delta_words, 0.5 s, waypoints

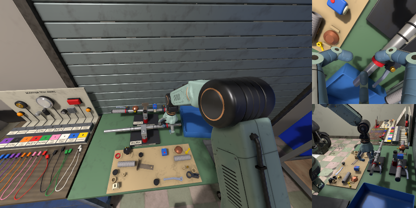R 89 594 453, -2 100 1, -21 -1 98, 45, tips 0 -31 132, 27 15 132, -26 15 132. Base. Camera 740, 0 64 77, 100 0 0

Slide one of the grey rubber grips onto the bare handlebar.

R right 11 down 16 near 38 tipaway 1 ccw 39 close 1t500500500i500500500m500500500
